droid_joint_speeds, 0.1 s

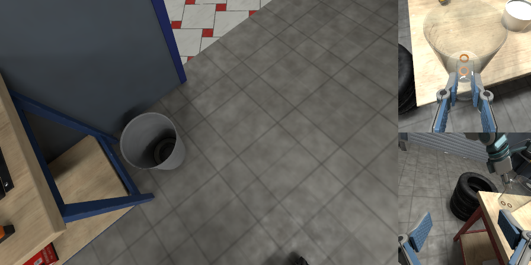R joints 42 41 -23 122 93 -63 132, 466 -76 622, 24 91 -35, 91 -9 40, 96. L joints 78 33 -65 91 41 -69 -135, 706 135 565, 75 -13 -65, -18 -98 -1, 20. Torso joints 301. Base. Camera -873 11 842, -31 6 -95, 50 86 -10

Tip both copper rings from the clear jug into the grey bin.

[0.00, 0.00, 0.00, -0.01, 0.00, 0.00, 0.00, 0.00, -0.09, 0.47, 0.11, 0.79, 0.01, -0.27, 0.32, 0.99, 0.000, 0.000, 0.000, 0.00]
